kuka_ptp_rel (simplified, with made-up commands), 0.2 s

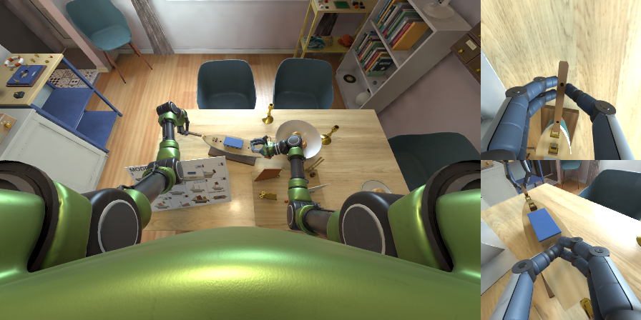R joints 6 3 81 66 -98 11, 547 -71 937, 55 67 -51, 77 -64 0, 0, tips 0 -4 145, 12 5 146, -12 5 146. L joints 13 28 59 17 -59 147, 660 337 895, -12 3 -99, 96 -25 -13, 6, tips 0 12 145, 12 -11 145, -12 -11 145. Torso joints 749. Base. Head 0 66. Camera 94 0 1732, 41 0 -91, 0 -100 0

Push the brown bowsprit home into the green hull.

R: PTP_REL {A1 -0.78, A2 0.33, A3 -1.68, A4 -0.05, A5 1.25, A6 -0.94}
L: PTP_REL {A1 0.36, A2 -1.71, A3 2.30, A4 1.38, A5 1.01, A6 -0.86}
L: GRIP(0.0)
